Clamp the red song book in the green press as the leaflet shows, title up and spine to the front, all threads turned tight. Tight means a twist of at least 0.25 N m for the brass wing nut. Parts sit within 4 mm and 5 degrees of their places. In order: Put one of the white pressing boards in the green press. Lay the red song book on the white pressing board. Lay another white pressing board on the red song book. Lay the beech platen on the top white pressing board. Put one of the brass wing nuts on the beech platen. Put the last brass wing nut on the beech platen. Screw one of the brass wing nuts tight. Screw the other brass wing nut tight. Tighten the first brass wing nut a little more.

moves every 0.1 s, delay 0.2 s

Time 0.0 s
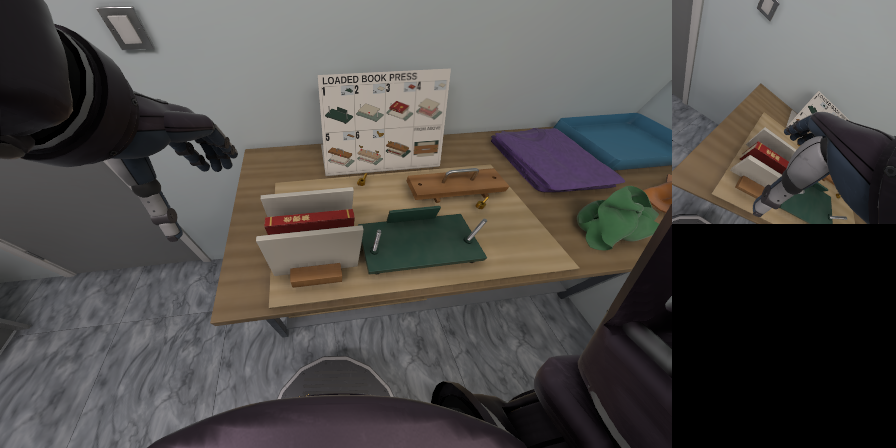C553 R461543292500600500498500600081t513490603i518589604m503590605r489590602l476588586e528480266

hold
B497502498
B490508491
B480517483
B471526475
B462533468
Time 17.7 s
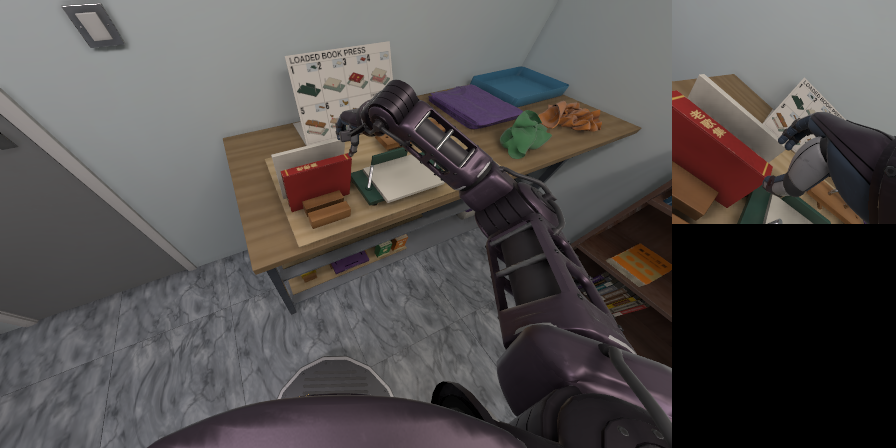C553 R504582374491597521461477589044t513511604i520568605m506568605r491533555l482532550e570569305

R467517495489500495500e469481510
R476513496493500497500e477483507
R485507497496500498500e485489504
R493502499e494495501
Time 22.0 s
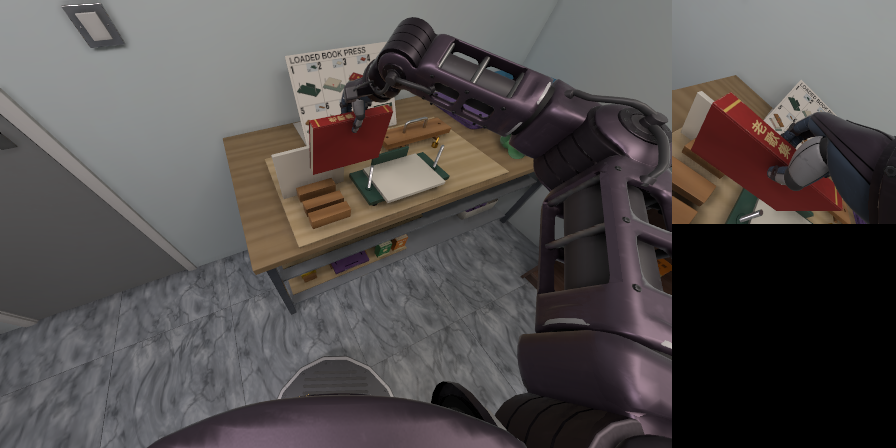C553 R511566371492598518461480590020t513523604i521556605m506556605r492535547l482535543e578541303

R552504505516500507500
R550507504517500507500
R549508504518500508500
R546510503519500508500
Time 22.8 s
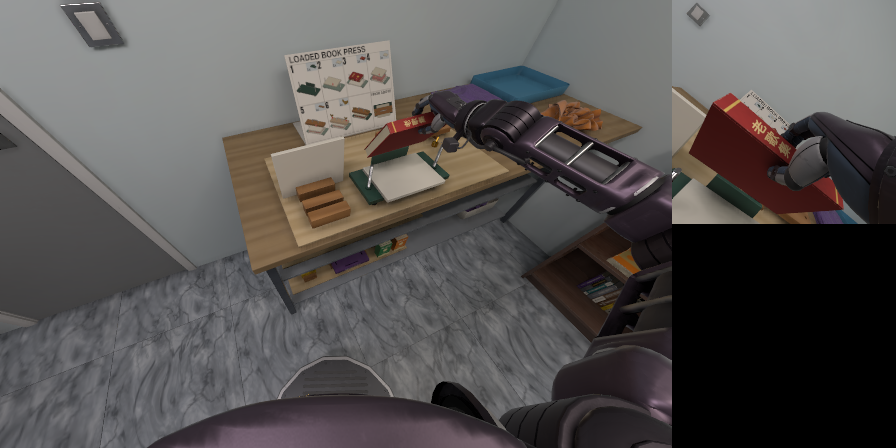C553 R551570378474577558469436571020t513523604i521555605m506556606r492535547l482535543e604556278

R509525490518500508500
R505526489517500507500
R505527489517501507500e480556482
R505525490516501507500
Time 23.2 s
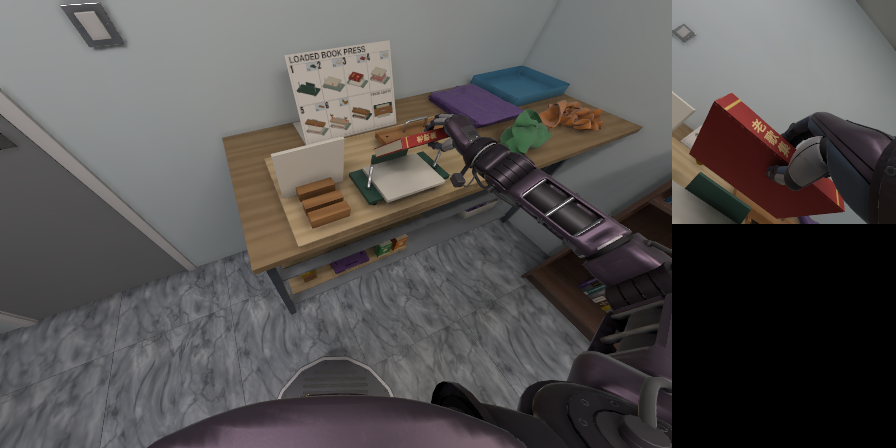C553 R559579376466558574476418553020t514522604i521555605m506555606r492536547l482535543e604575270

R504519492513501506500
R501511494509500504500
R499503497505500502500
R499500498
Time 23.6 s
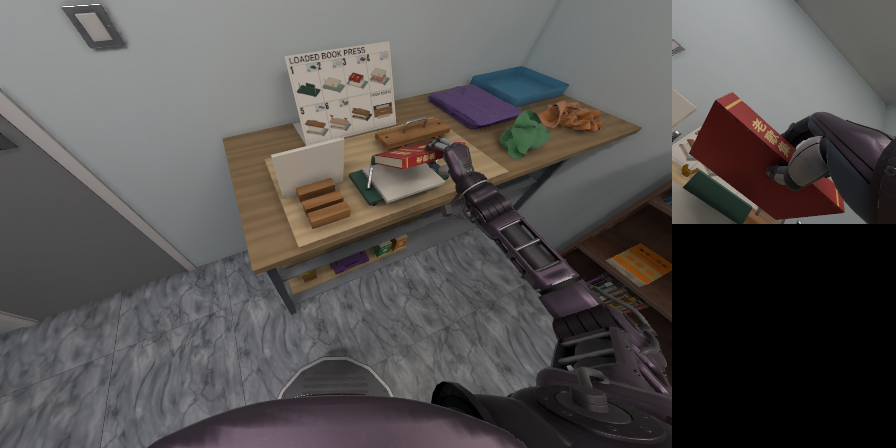C553 R561590373463539584484408536020t514522604i521555605m506555606r492536547l482535543e598594265

R499498498502500501500
hold
R499497499
hold
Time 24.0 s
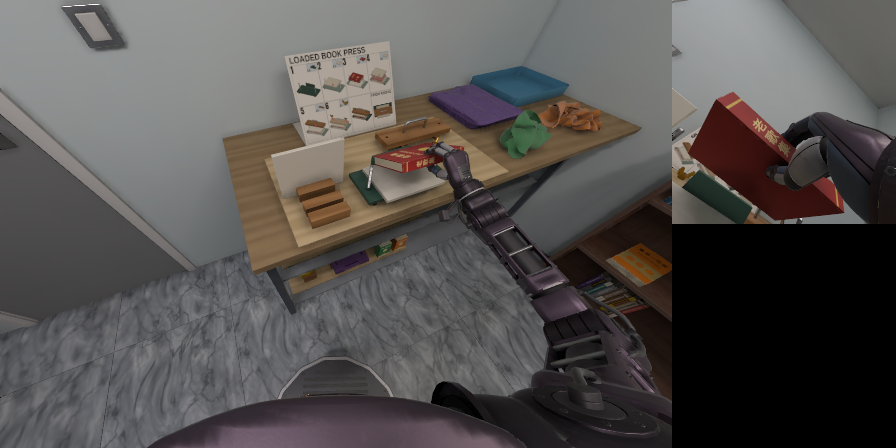C553 R561591373462535586486406532020t515522604i521555605m506555606r492536547l482535543e596596264

R498500499
R498504499
R498510501
R498515502501499499500
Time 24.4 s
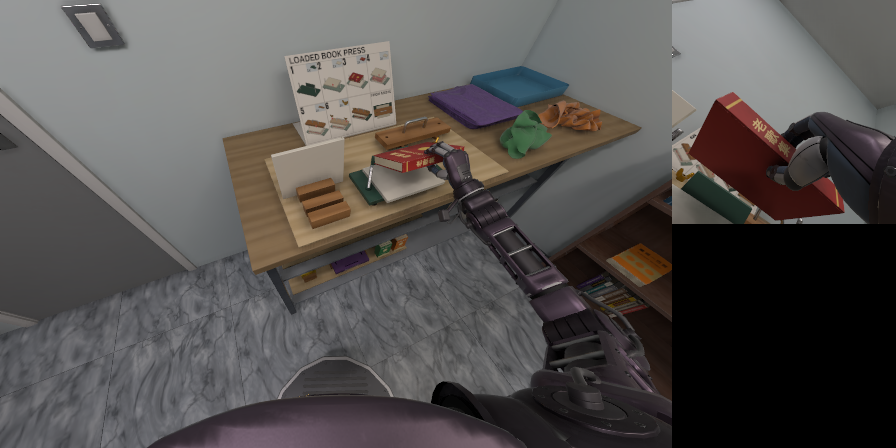C553 R561591373462535586486406532020t515522604i521555605m506555606r492536547l482535543e596596264

R498519502
R498521502502499499500e497499507
R499521500e497500505
R501520497501499500500e497502502
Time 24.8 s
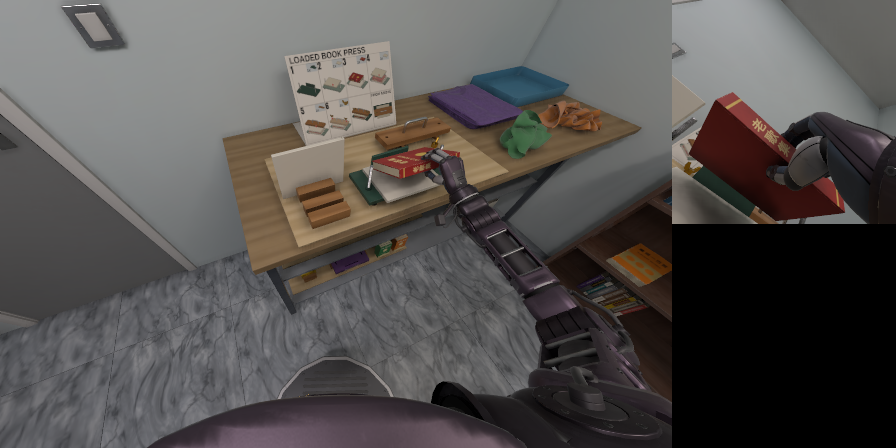C553 R560599374461535585485406531020t515522604i521555605m506555606r492536547l482535543e594597266

R501521493
R502522491
R502523492t502529488i498488496
R501521494
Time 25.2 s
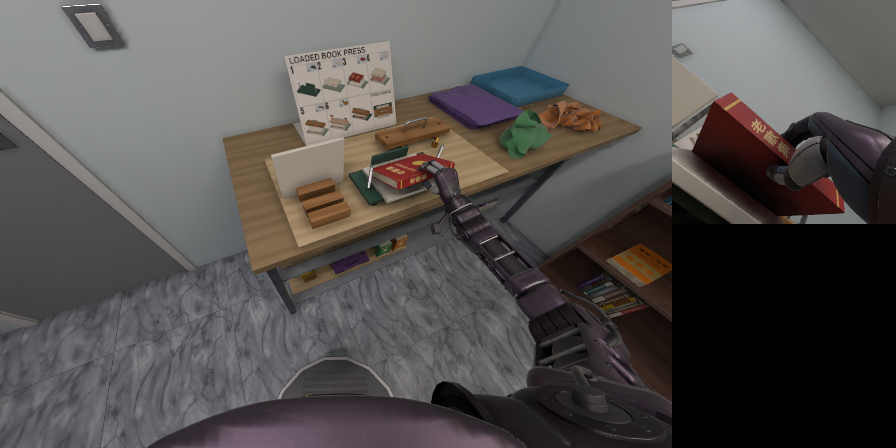C553 R561606374460534585484406530020t514522604i521555605m506555605r492536547l482535543e593598267

R500517496499500499500i498490498m498487495
R500512497
R500508499
hold
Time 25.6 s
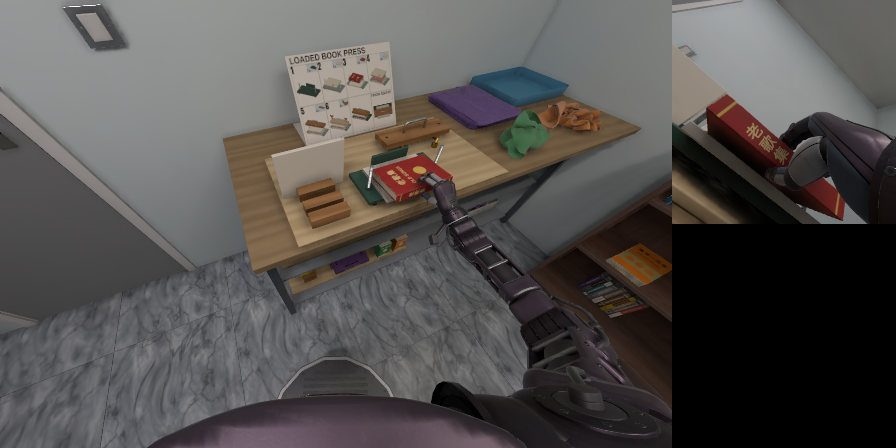C553 R562614371460532586485405528021t514521605i520554604m506555604r492536547l482535543e591601266

hold
hold
R499503500t502521494i499492498m500490497
Rt500505499i500498499m500497499
R500503500t500499500i500501500m500501500
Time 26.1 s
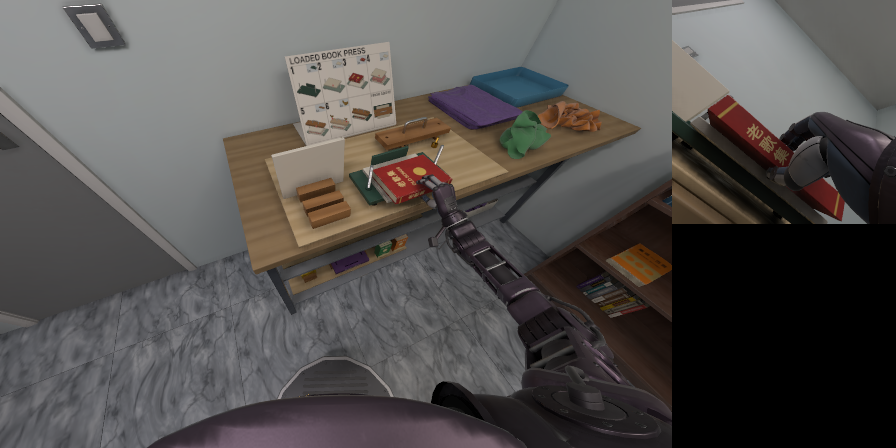C553 R562615371460532586485405528022t514521605i520556605m504556605r492536547l482535543e591601266

R500502500t500497499i500504500m500504500
Rt500494499i500507500m500507500r500500501l500500501
Rt499493499i500509500m500510500r500499503l500500502
Rt499496500m501507500r500497504l500499502
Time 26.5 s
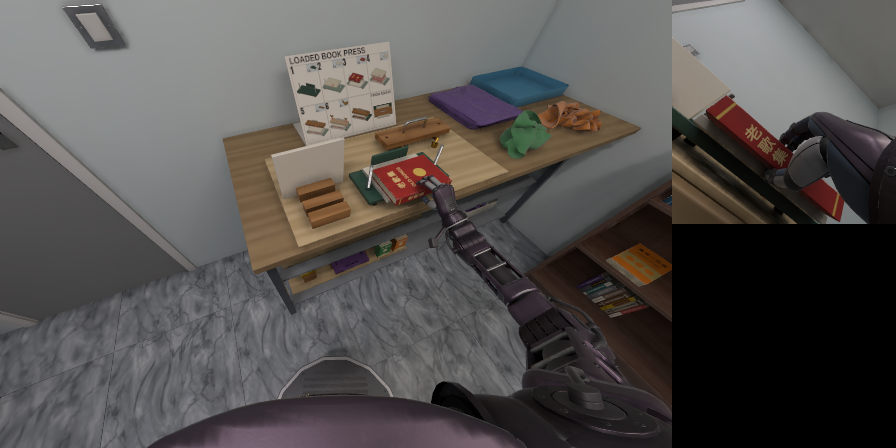C553 R562616371460534586484406530028t514518605i520559605m504558605r492536547l482535543e591601266

Ri500502500m501502500r500498505l501498505
R499499499t500501500r500499503l500499503
R500499496t500501500r500500502l500500503
R503499490r500500502l500500501
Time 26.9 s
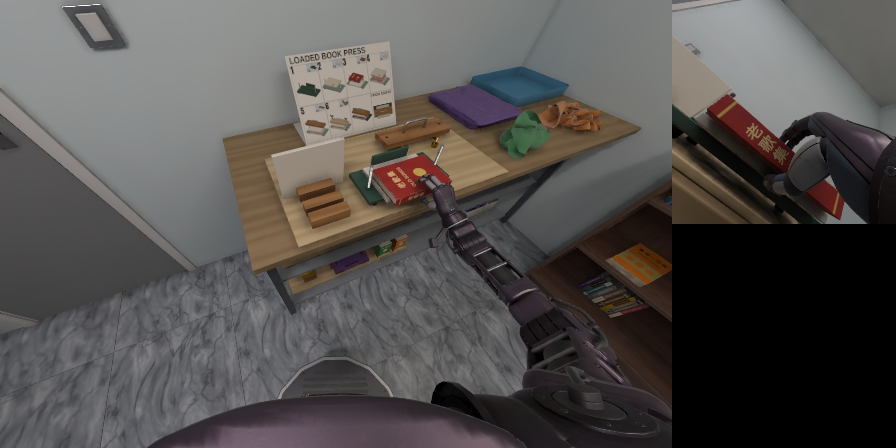C553 R562616371461534585484406530041t513513604i520566605m505566605r492534551l482534546e591601266

R506497484501501500500l501499502
R508493479502501501500r500500502l500500501
R506489483504501503500l500500501
R502484492507501504500r500500501l500500501
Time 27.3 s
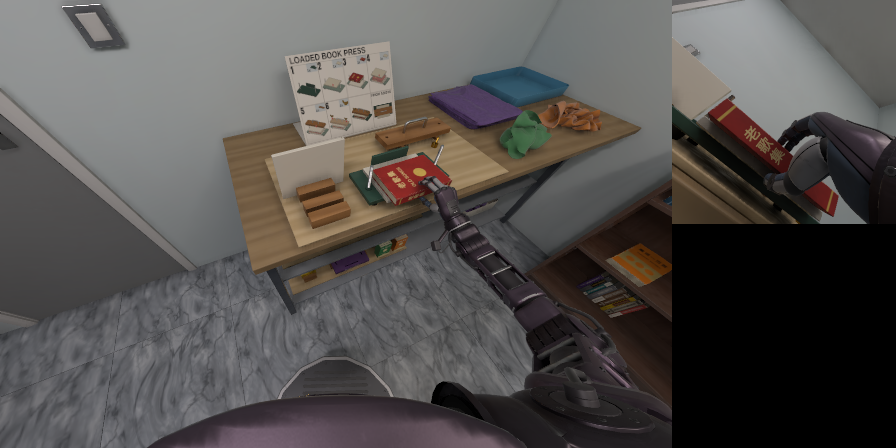C553 R564616367461534586484406530039t513514604i520565605m505565605r492533554l482533549e593601262

R497485504507502504500
R492491514504501503500
R490497519
R490499520
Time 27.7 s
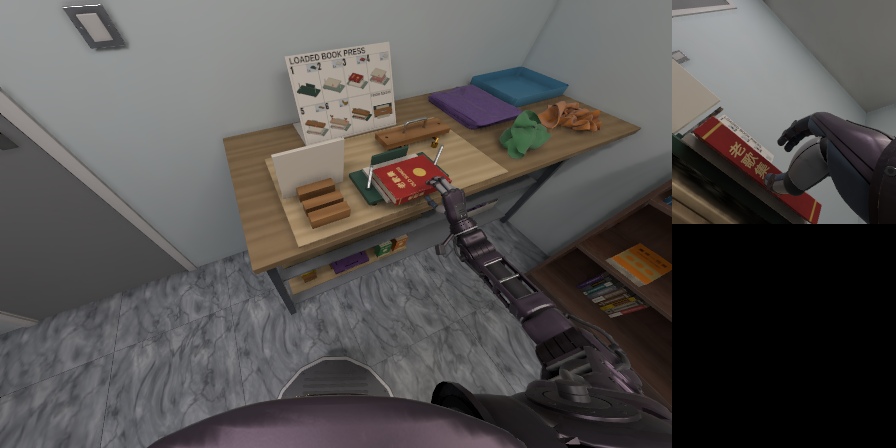C553 R565610365461525589489403523039t513514604i520565605m505565605r492533555l482533550e593602260

R491499518t500501500
R493500513
R495500507
Rt500502500
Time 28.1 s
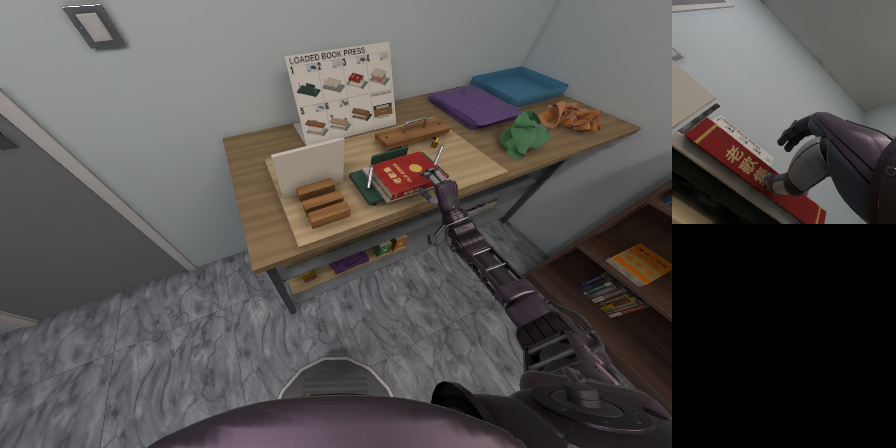C553 R562610371461525589490403523039t513513604i520565605m505565605r492533555l482533550e589603266

R499499501
hold
hold
R501498496t500505500i500496500m500496500
R502495491t500507499i500497500m500497500
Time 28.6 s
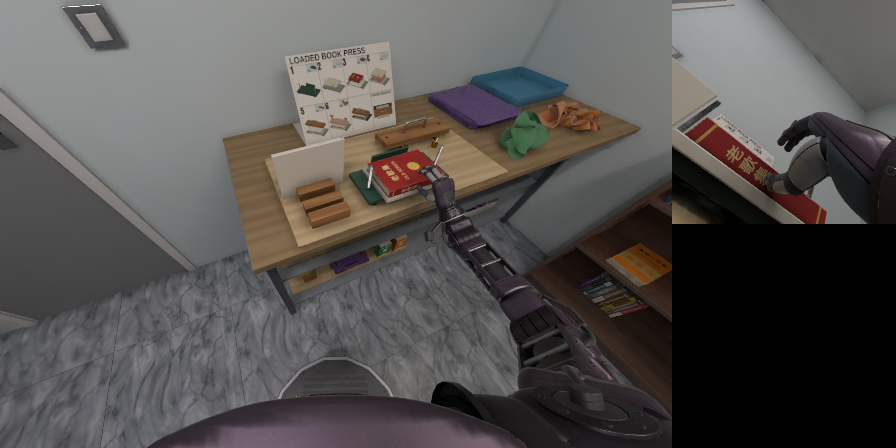C553 R561610373461525589490403523039t513513604i520565605m505565605r492533555l482533550e588603268

R502488486497500498500t501517497i499492499m500493498r500501498l501500498
R500480485493500497500t502526492i499487497m499488496r500500497
R494468489488500495500t500501500i500499500m500499500r500500501l501500500
R486462496485500493500t499488503i501504501m500504502r500500502l500500501
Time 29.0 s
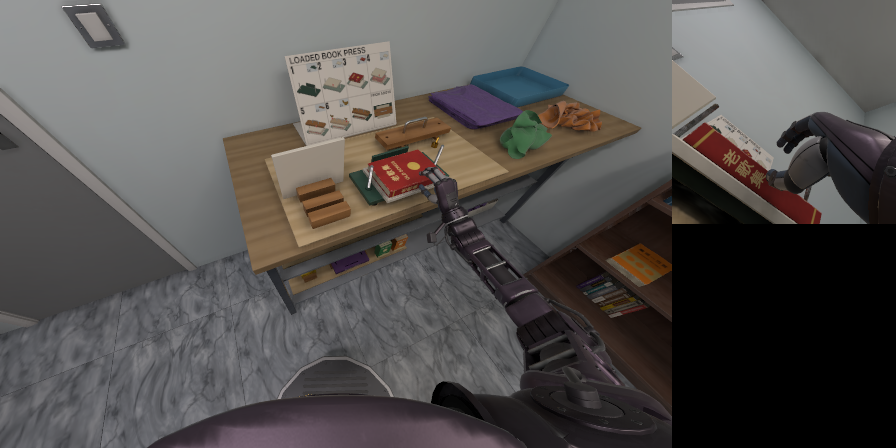C553 R562607370462528588489404525021t513525603i519559604m505559604r492534554l482533549e593601262

R476460503482500492500i501507502r500500502
R469463508481500492500
R463466512481500492500
R459469514481500491500
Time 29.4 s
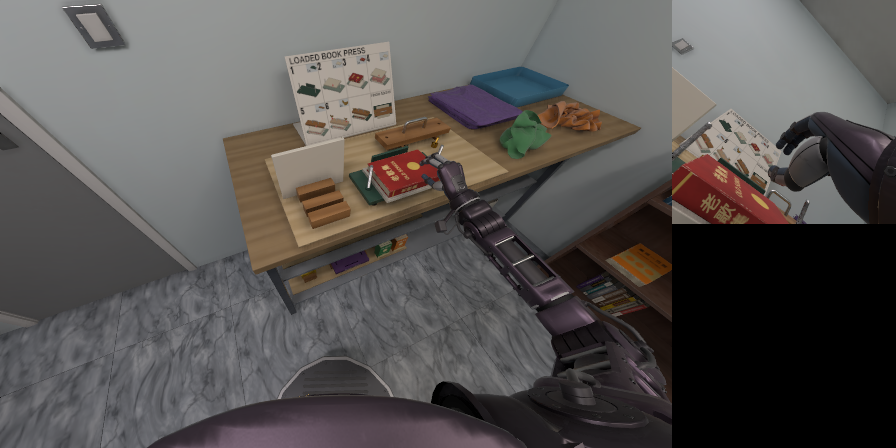C553 R557595368465546582482411542026t513521604i520560605m505560605r492534555l482533550e598596261

R456473515481500491500
R453475516480500491500
R450480516480499492500
R446485517480499492500e467468553
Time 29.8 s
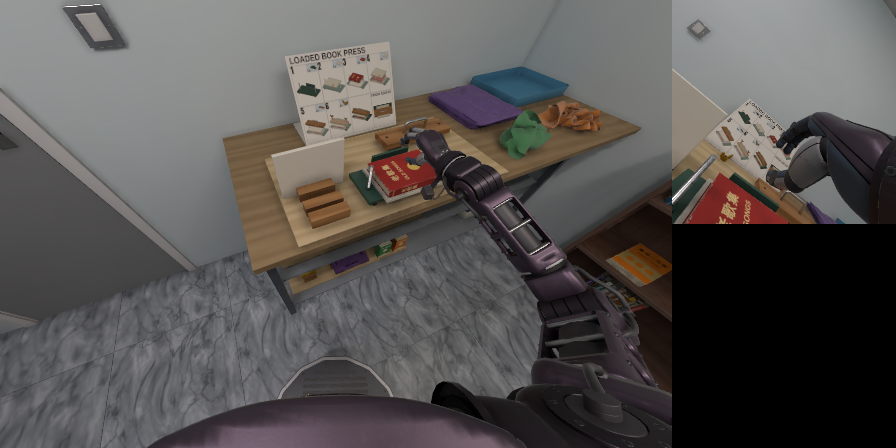C553 R542584373471569567473427563030t512518605i520561605m505561605r492534555l482533550e594591275

R443490517481500491500e460465551
R442492516481500491500e453465547
R440493515481500491500e448460543
R440494515481499491500e446451537
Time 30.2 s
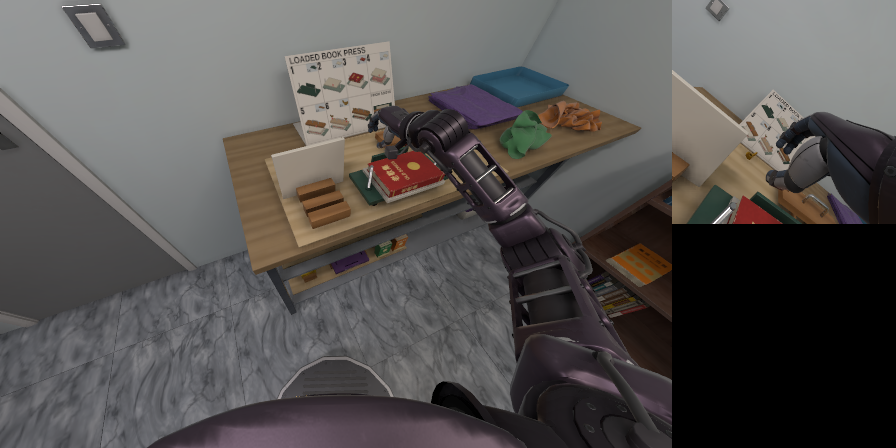C553 R522579379479587546465450579030t512518605i520561605m505561605r492534555l482533550e580580295

R442497513482500491500e443448530
R446502509483500492500e439458521
R451510503485500493500e443469512
R457516499487500495500e449477506
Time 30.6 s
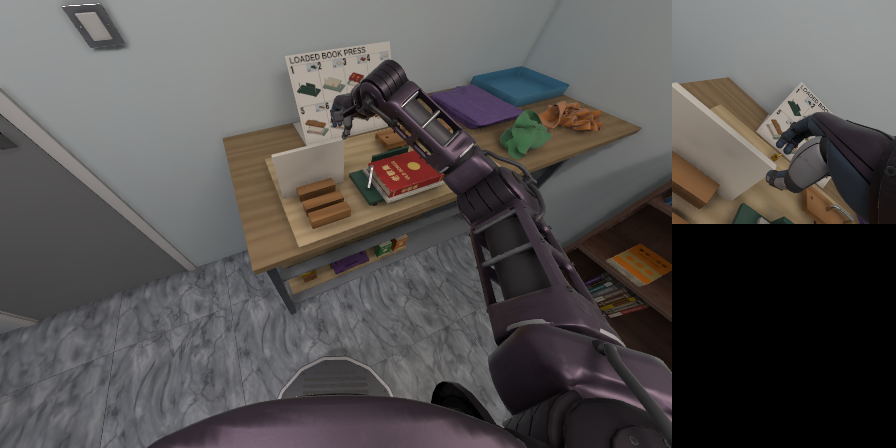C553 R500577384491597521460477589030t512518605i520561605m505561605r492534555l482533550e559562310

R469515497491500496500
R479510497494500497500
R489505498
hold
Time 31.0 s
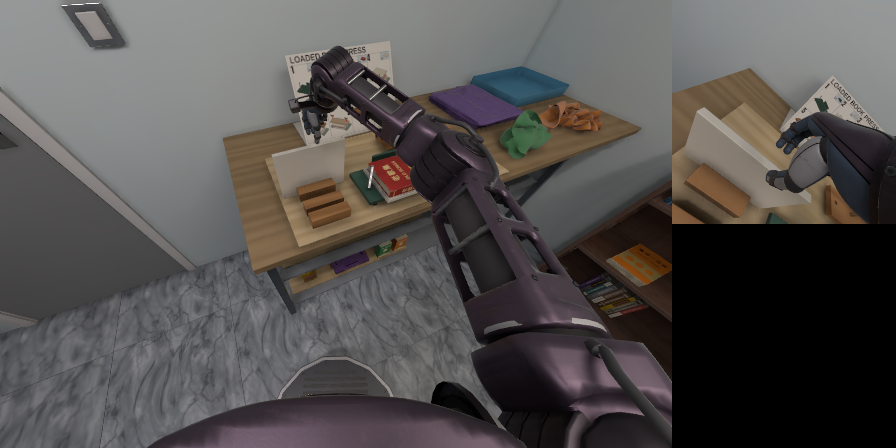C553 R483583384499600502459498591030t512518605i520561605m505561605r492534555l482533550e537552313

hold
hold
R500505499500501500500t500506500i500495500m500496500
R500510499
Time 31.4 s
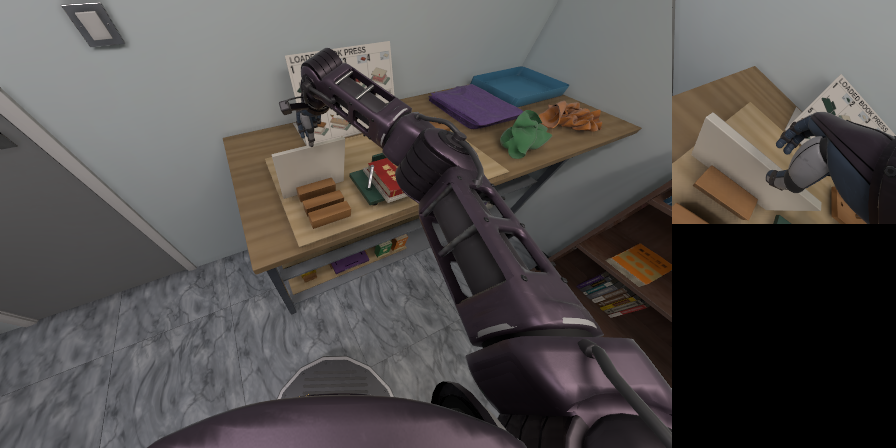C553 R481584384500600500459500591030t512518605i520561605m505561605r492534555l482533550e535552313

R500518499i500495500m500496500
R501522499500501500500t500505500i500495500m500496500
R500521498t500504500i500495500m500496500
R500515499t500504500i500495500m500496500
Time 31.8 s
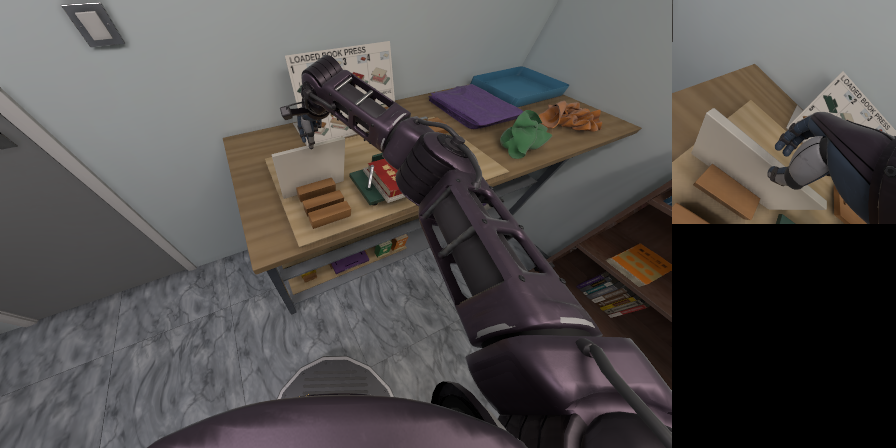C553 R481587384500600500460500591020t512523605i520556605m505557605r492534555l482533550e535554313

R499508499t500505500i500495500m500496500
Rt500505500i500495500m500496500
Rt500500499i500499500m500496500
Rt500499499m500495500
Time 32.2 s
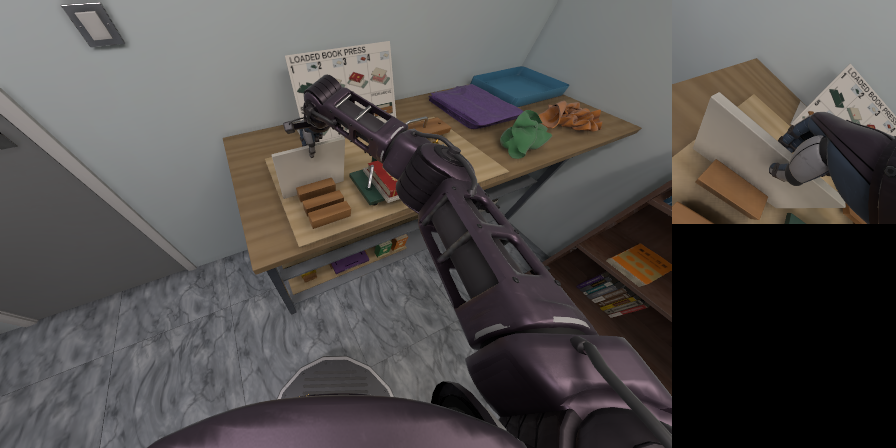C553 R481594384500600500460500592011t513528605i520550606m505552605r492534555l482533550e536557313

Rt501508498i499495498m500498499
Rt502520494i498490497m500495497r500500498l500500499
Rt503528489i497487495m499491495l500500498
R499495499t503528487i497485494m499489494r500500497l501500498
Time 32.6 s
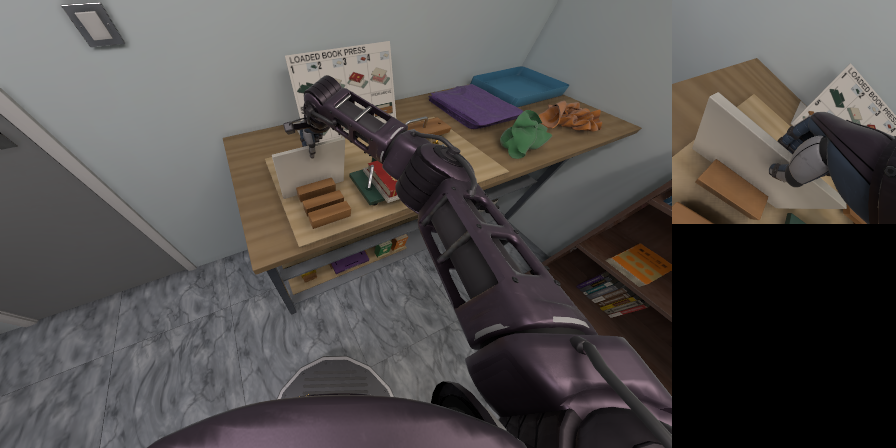C553 R481594384500600500460500592009t513527604i520549605m505549605r492534555l482533550e536557313

R499489499t503526488l501500498
R500478499r500500498l501500498
R502466497502500501500r500500498l500500498
R507458496505500502500r500500498l500500498
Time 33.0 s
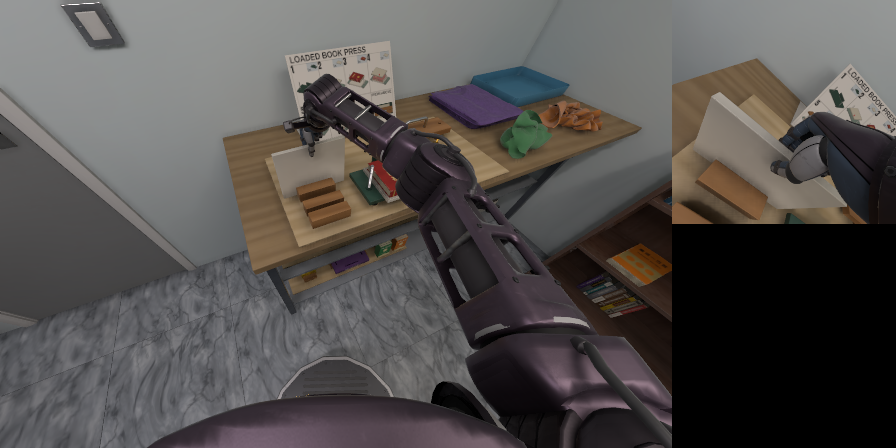C553 R481593384500600500460500592006t512530604i520549606m505550605r492534552l483533548e536557313

R514456494509499504500
R522459493512500506500r500500498l500501498
R528463491516500507500
R534470491518500508500
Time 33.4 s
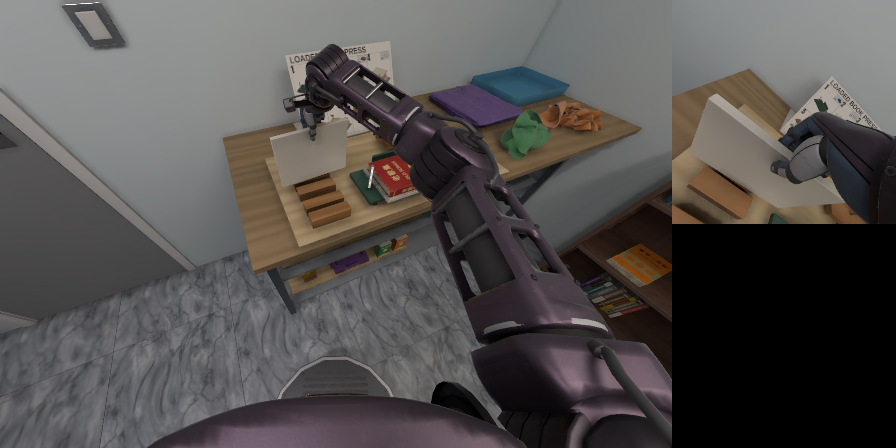C553 R485577383496600508460491591006t512530604i520549606m505550605r492533550l482533545e547550313

R541479491518499508500t504526488r499501499l500501499
R549489493517500508500
R555496494517500507500
R558501495517500507500
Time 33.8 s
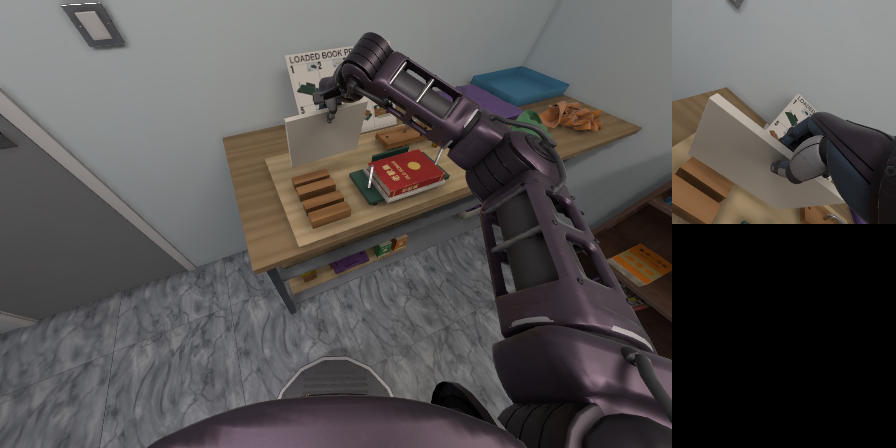C553 R497567381487595529462469587006t512530604i520549606m505550605r492534549l482534544e563552310

R558502496517499507500r500501499l500501499
R559503496517500508500
R559503496517500508500
R556505495517500507500
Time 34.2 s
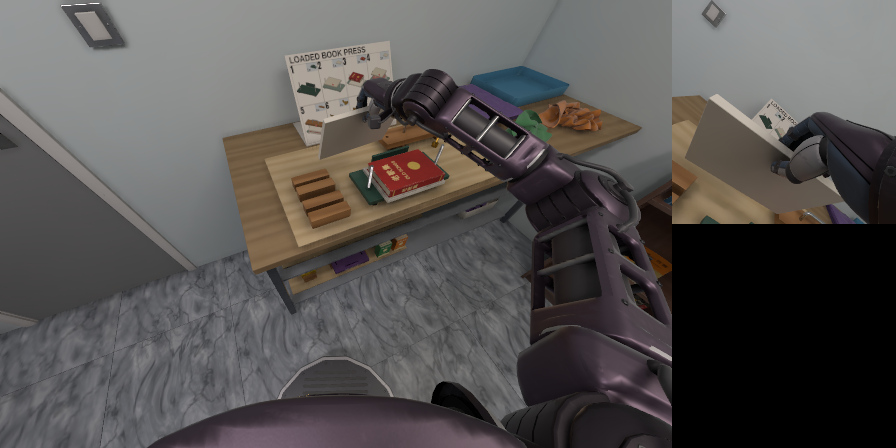C553 R519566381478584550466446577006t512530604i520549606m505550605r491534548l482535543e585560298

R551509494518500507500
R543516492518500508500e515537465
R536523491518500508500e504550466
R533527489518500508500e495555469
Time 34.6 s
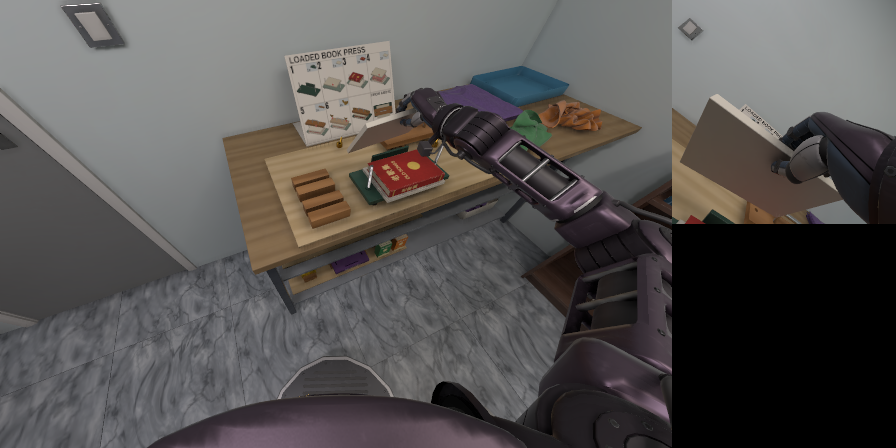C553 R541568380470568567473426562006t512531604i520549606m505550605r491535547l482535543e599568283

R530528489518500508500i497484493m499487493r500501500
R525524490516500507500
R517518493512500505500
R509510496508501503500
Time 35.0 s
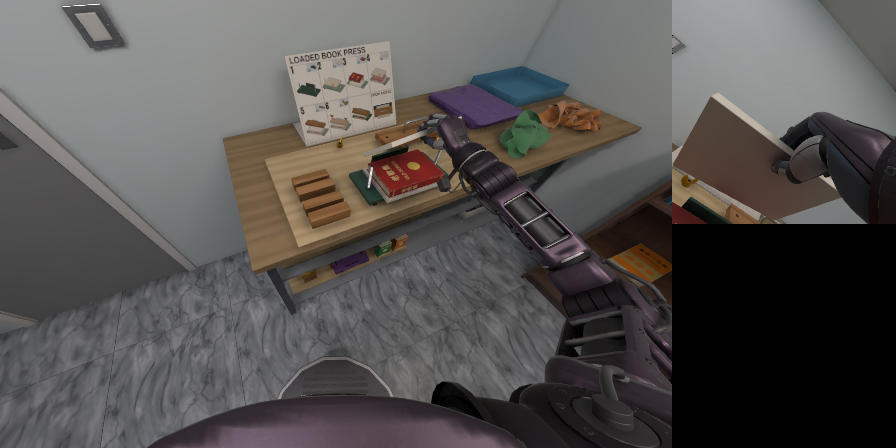C553 R556579376463544582483410540006t512531604i521549606m504550605r492536547l482535543e598590268

R503504498
hold
Rt506525489i495484493
hold
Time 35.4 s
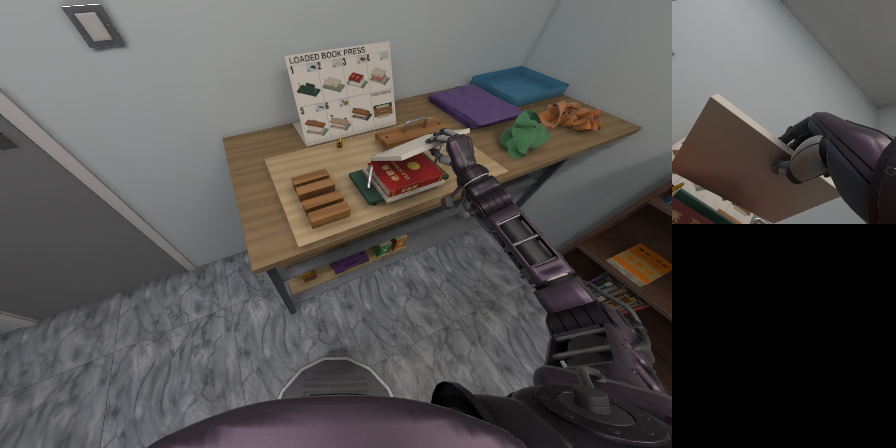C553 R560583375462535586486406532006t511531604i522548606m503550605r492536547l482535542e597594267

hold
hold
hold
R498498499i494483492m501486492
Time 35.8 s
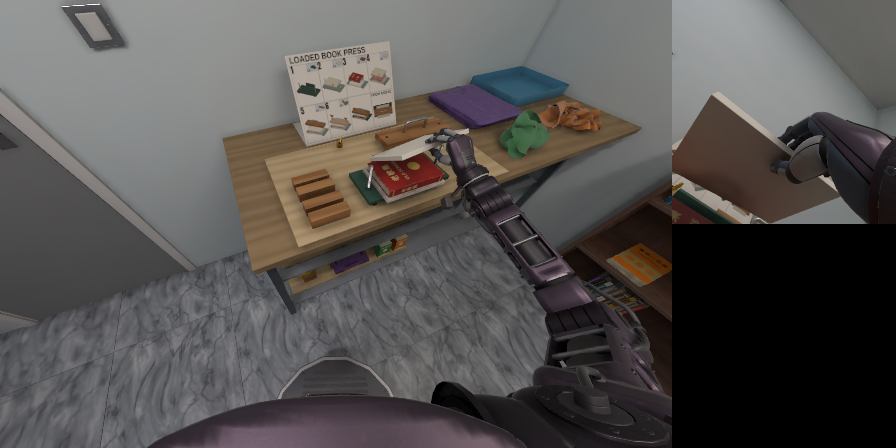C553 R560583375462535586486406532006t512530604i523548606m503550605r492536547l482535542e597594267

hold
hold
hold
R498502500500501501500
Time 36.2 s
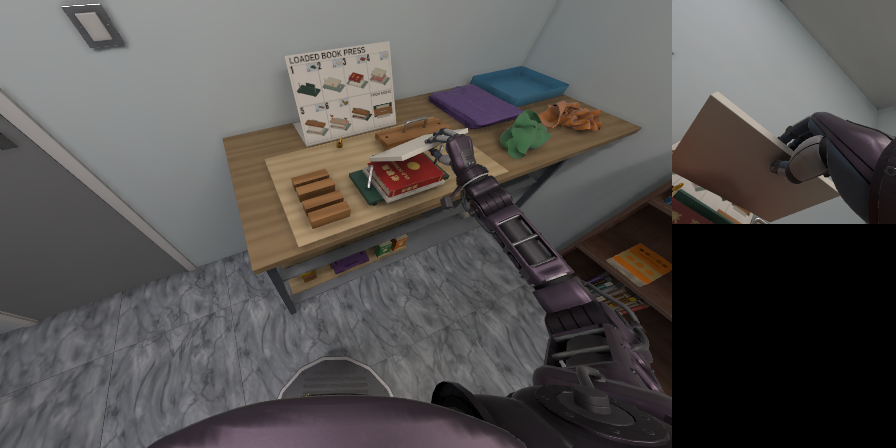C553 R560583375462535586486406532006t512530605i523548606m504550605r492536547l482535542e597594267

R497507501500502503500
R496514503499504504500i493483491
R497519504499506505500
R498522501499505504500
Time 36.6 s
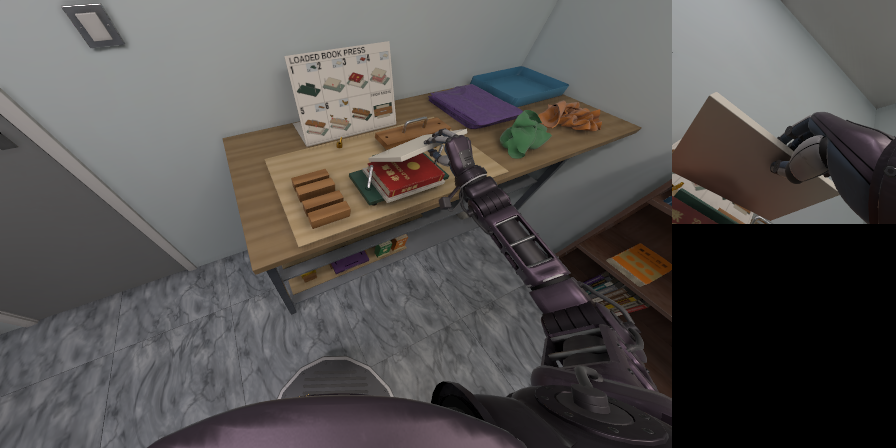C553 R560584376463535586488406533006t512530605i523548606m504550605r492536547l482535542e595595267

R500524497499504503500
R502525492
R503527489
R503529488
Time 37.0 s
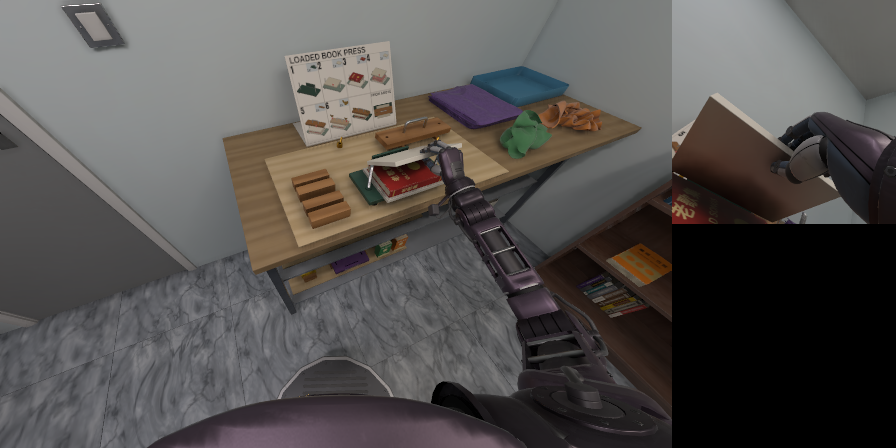C553 R559593376466535588495407535006t512530605i522548605m504550605r492536547l482535542e589603266

R503529490
R502526493t506528487i495485493m501490495
R501521495
R500515497
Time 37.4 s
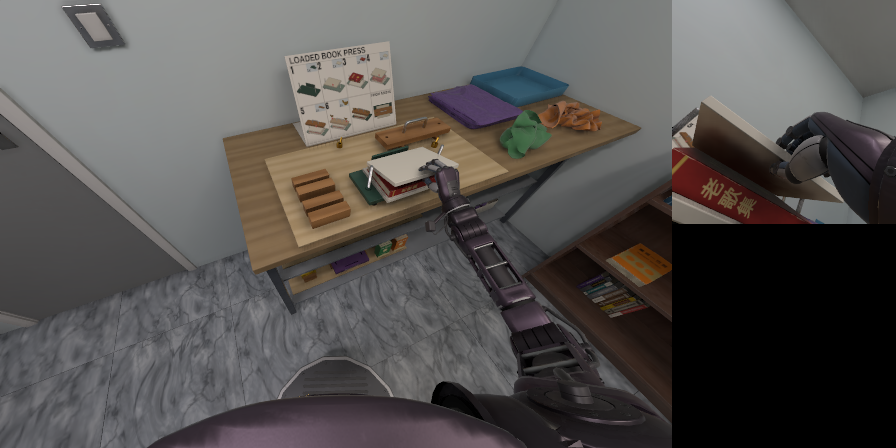C553 R561604373467534588496406535006t512528605i521546604m504548603r492536547l482535542e587607261

R499510498i492484492m500492497
R499506499
hold
Ri496485493
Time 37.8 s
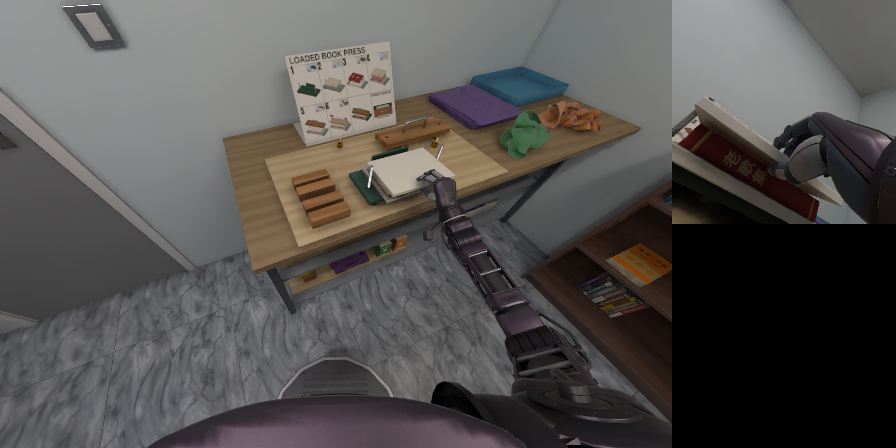C553 R562610372467533588497406534007t514527605i523545604m506548603r492536547l482535542e586608261

Ri497486494m498491496
hold
Rt503515495i499492497m499495498
R500501499498500499500t501500500i503498499m501499500
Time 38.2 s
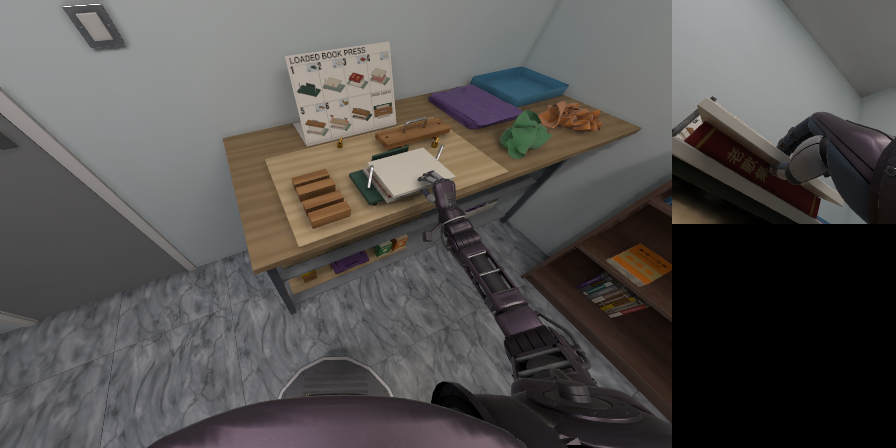C553 R562611372467533588497406533008t512528605i517547605m506549604r492536547l482535542e586608261

Rt501497500i503501500m501502500
R500500498t501496500i501504500m501504500
R499500499t500491499i501510500m501510500r500500501l500499501
Rt500493500i501511500m500510501r500499504l501497503
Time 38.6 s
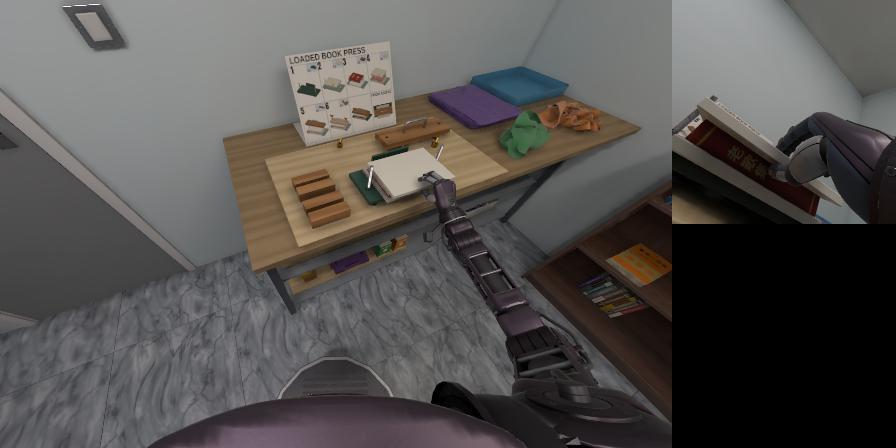C553 R562611371467534588496406535012t513525605i519549605m506551604r492536547l482535542e586608261

Rt500496500i501508500m499506501r500499503l500499504
Ri500503500r500499505l500499503
R499499499r500500503l500500504
R500499498r500500503
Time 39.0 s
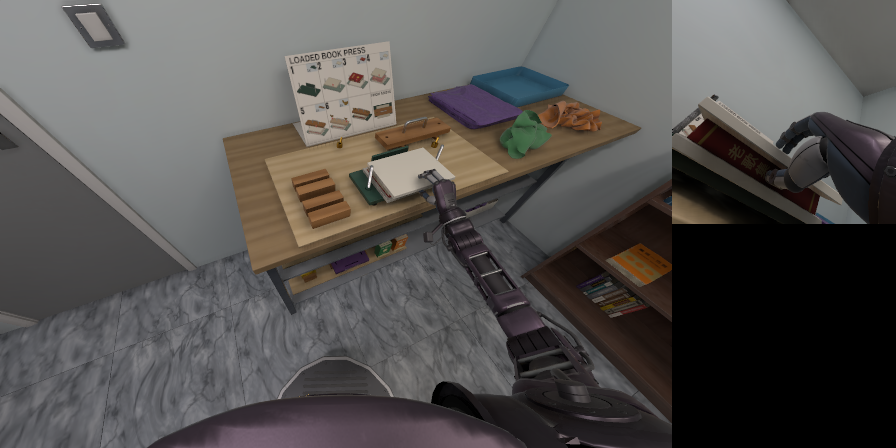C553 R562611371467535588496407535029t513518605i520560605m506560605r492535551l482534546e586608260

R502499493l501499502
R504499488t500501499r500500501l500500501
R507498481501499500500r500500501l500500501
R509495479503498499500r500499501e515492483
